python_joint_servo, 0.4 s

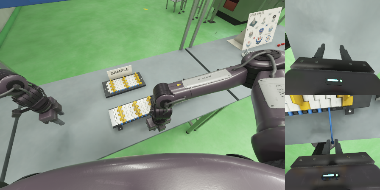R joints 86 31 -114 121 -69 -16 -20, 321 -97 56, 0 0 -100, 29 -96 0, 14. L joints 111 78 -128 109 -72 -2 -132, 394 397 112, 0 0 -100, 95 32 0, 50. Torso joints 807. Base. Camera 127 -4 666, 56 -5 -83, -8 -100 0
right.servo_j([1.505, 0.548, -1.991, 2.114, -1.201, -0.283, -0.342])
right.gripper.move(0.014)
left.servo_j([1.943, 1.365, -2.235, 1.911, -1.263, -0.034, -2.296])
left.gripper.move(0.050)
torso.move(0.807)
base.move(0.000, 0.000, 0.000)

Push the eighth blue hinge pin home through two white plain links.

right.servo_j([1.516, 0.564, -2.028, 2.193, -1.191, -0.318, -0.290])
left.servo_j([1.946, 1.365, -2.234, 1.910, -1.267, -0.032, -2.297])
torso.move(0.805)
